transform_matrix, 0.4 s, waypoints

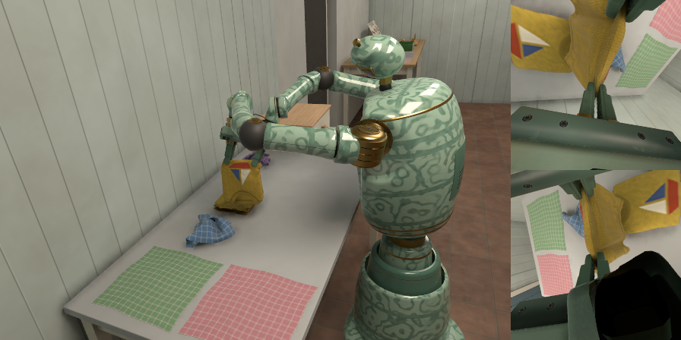R 483 215 1000, 27 45 -85, 21 -89 -41, 7. L 588 234 1002, 9 43 -90, -19 89 41, 6. Base. Camera -192 1227 1558, 50 -75 -43, -85 -52 -9
right matrix: 0.941 0.209 0.266 0.483 0.070 -0.889 0.453 0.215 0.331 -0.407 -0.851 1.000; gripper: 0.007
left matrix: -0.978 -0.187 0.088 0.588 -0.132 0.894 0.429 0.234 -0.159 0.408 -0.899 1.002; gripper: 0.006
base: 0.000 0.000 0.000

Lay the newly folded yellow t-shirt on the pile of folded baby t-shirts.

right matrix: 0.942 0.207 0.265 0.484 0.069 -0.889 0.452 0.215 0.329 -0.407 -0.852 1.000; gripper: 0.005
left matrix: -0.979 -0.184 0.088 0.589 -0.130 0.894 0.429 0.234 -0.158 0.408 -0.899 1.001; gripper: 0.004
base: 0.030 0.070 -0.068
